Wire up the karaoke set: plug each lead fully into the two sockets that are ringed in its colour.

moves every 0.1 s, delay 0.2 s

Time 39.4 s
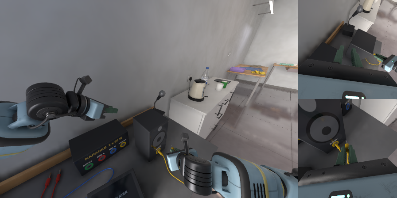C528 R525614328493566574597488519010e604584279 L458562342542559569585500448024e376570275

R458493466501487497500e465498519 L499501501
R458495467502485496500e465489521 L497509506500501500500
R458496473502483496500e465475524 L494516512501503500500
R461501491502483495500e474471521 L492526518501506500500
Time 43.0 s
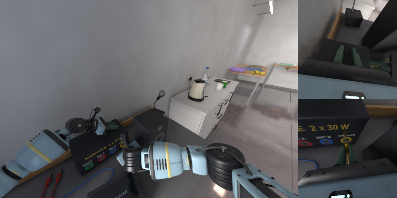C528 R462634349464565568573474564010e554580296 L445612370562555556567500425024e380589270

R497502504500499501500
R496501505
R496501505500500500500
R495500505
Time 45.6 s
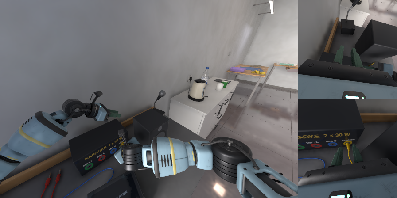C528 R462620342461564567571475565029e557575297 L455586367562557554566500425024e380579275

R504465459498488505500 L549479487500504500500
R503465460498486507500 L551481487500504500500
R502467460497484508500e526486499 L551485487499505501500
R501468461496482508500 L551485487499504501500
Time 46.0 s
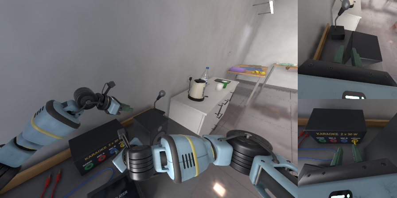C528 R464604325448562559563481576029e567568299 L474574362564557551562500422024e388575284

R501469462496482507500 L548485488500503500500
R502469461495483507500 L541485489500502500500
R503466459495484507500e520482497 L533486491
R504465459496487506500e515479498 L525488493
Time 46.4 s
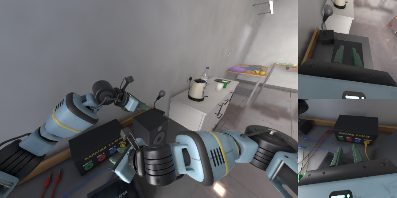C528 R464590309428557540543491590029e578563298 L496567356566558547558500418024e401571292

R504467461497490504500e508481499 L518492496
R503471466498494502500e502483500 L509496498
R503476472498497501500e499485501
R502482478499498501500e497487501 L500500500
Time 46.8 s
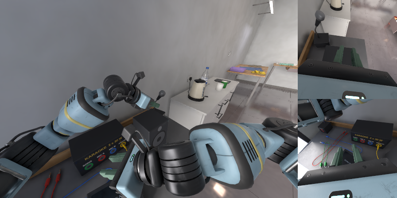C528 R466574291418552524528499596029e584555297 L506563354566559547558500418024e410568296

R502488485 L500501500
R501493492
R500497498
hold
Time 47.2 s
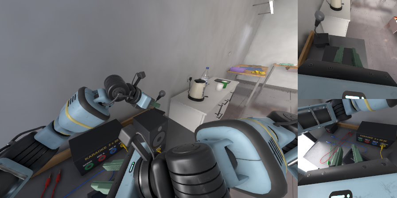C528 R467567283417551522525500597029e584549298 L506563354566558547558500418024e410568296

hold
hold
B500500505
B500499513
B500498523
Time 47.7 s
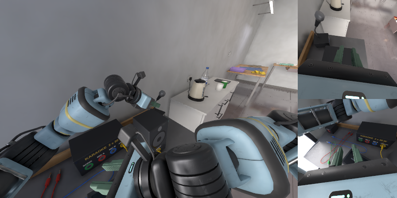C528 R467567283417551522525500597029e584549298 L506563354566558547558500418024e410568296

B500497532
B500496540
B500495548
B500494555
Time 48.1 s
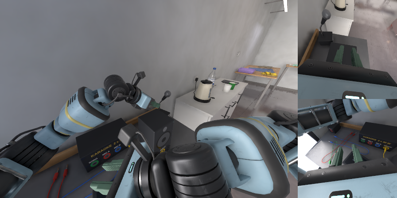C528 R467567283417551522525500597029e584549298 L506563354566558547558500418024e410568296

B500494562
B501494568
B501493573
B501492577
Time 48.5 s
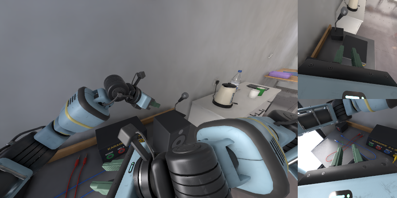C528 R467567283417551522525500597029e583549298 L506563354566558547558500418024e410568296

B500492579
B500492581
B500493582
B501493581
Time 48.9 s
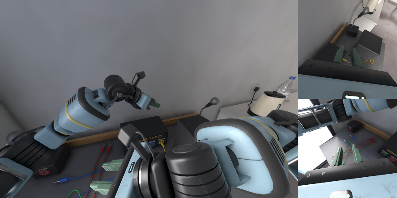C529 R467567283417552522525500597029e583549298 L506563354566558547558500418024e410568296

B501492578
B501492576
B500493573
B500494568
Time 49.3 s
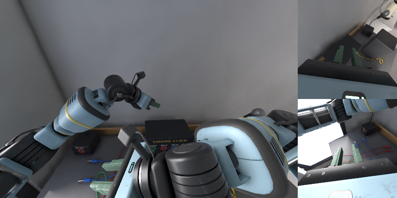C528 R467567283417552522525500597029e584549298 L506563354566558547558500418024e410568296

B500494563
B501495556
B501495548
B500496540
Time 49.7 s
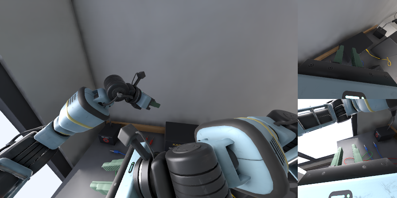C528 R467567283417552522525500597029e584549298 L506563354566558547558500418024e410568296

B500497531
R500500499 B500498522
B500499514
hold
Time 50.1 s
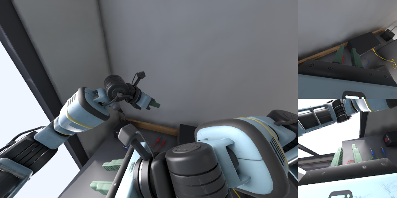C528 R467567283417552522525500597029e583549298 L506563354566558547558500418024e410568296

hold
hold
hold
hold
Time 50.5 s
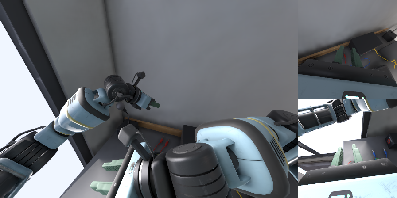C528 R467567283417552522525500597029e583549298 L506563354566558547558500418024e410568296

R503508506500500499500
R507516512499501497517
R511524518499501496500
R513531522499501495500
R515536525498502494500e517511493
